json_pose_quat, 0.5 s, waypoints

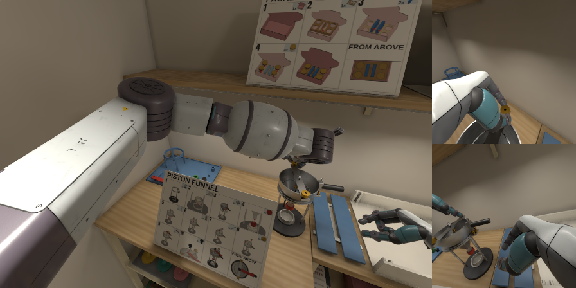R 517 -447 175, 27 71 -65, 93 -36 0, 10, tips 21 37 153, 23 80 154, 8 54 93. L 726 -256 267, 30 -40 -86, -79 -61 1, 9, tips 22 -36 153, 24 -78 155, 9 -54 83. Base. Camera 139 8 695, 85 9 -52, 10 -99 0
{"right": {"position": [0.517, -0.447, 0.175], "rotation": [0.239, -0.749, -0.512, -0.346], "gripper": 0.010, "thumb": [0.021, 0.037, 0.153], "index": [0.023, 0.080, 0.154], "middle": [0.008, 0.054, 0.093]}, "left": {"position": [0.726, -0.256, 0.267], "rotation": [0.118, 0.866, -0.427, 0.234], "gripper": 0.009, "thumb": [0.022, -0.036, 0.153], "index": [0.024, -0.078, 0.155], "middle": [0.009, -0.054, 0.083]}, "base": [0.000, 0.000, 0.000]}

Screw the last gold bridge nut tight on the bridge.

{"right": {"position": [0.517, -0.446, 0.175], "rotation": [0.239, -0.749, -0.512, -0.345], "thumb": [0.021, 0.036, 0.153]}, "left": {"position": [0.729, -0.254, 0.268], "rotation": [0.186, 0.707, -0.656, 0.189], "gripper": 0.000, "thumb": [0.022, -0.046, 0.151], "index": [0.025, -0.067, 0.152], "middle": [0.009, -0.055, 0.079]}}
